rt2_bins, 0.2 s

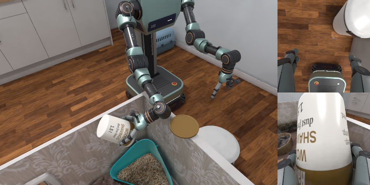R 516 -581 542, -39 -80 -46, -90 44 0, 115, tips 0 -67 146, 12 65 147, -12 66 148. L 609 64 510, 0 0 -100, 0 -100 0, 126, tips 0 75 145, 12 -74 147, -12 -74 147. Camera 1055 -756 1277, -65 36 -66, 55 83 -9

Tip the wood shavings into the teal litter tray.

0 128 128 128 128 128 128 52 128 128 128 128 128 128 128 128 128 128 128 128 128 128 128 0 128 128 128 128 128 128 128 128 128
